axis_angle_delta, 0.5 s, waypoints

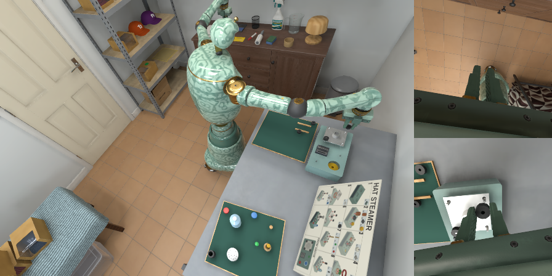R 519 -591 151, 0 0 -100, 73 -68 0, 24. L 364 659 233, -1 0 -100, 62 -78 -1, 11. Base. Camera -218 -971 1072, 4 58 -81, 92 -33 -19

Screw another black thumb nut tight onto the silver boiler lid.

right position: 0.3 -0.4 -2.1; rotation: -0.98 0.17 0.06 0.5; gripper: 1.9
left position: 0.0 0.0 0.0
base: 0.0 0.0 0.0
